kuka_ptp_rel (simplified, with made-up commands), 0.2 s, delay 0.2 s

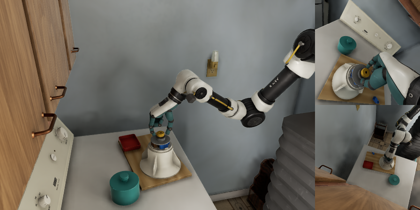R joints 12 25 114 20 -87 14, 479 -339 167, 0 0 -100, 100 -8 0, 23, tips 15 20 124, 15 73 125, 7 43 74, -10 41 65, -21 39 60. Torso joints 459. Base. Camera 693 427 634, -23 -88 -40, -97 26 0

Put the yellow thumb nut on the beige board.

PTP_REL {A1 4.21, A2 -6.50, A3 -6.77, A4 -16.03, A5 -4.81, A6 14.76}
